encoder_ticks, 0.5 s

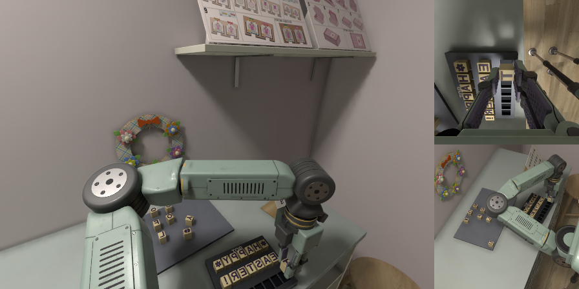R joints 0 107 77 122 69 92 -27, 392 -351 77, 0 0 -100, -99 13 0, 23. Torso joints 618. Base. Camera 235 -48 532, 78 -48 -41, -52 -85 0
2052,3267,2925,3432,2828,3092,1742,23,618,0,0,2048

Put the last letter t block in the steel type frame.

2049,3258,2943,3444,2846,3079,1737,0,618,0,0,2048
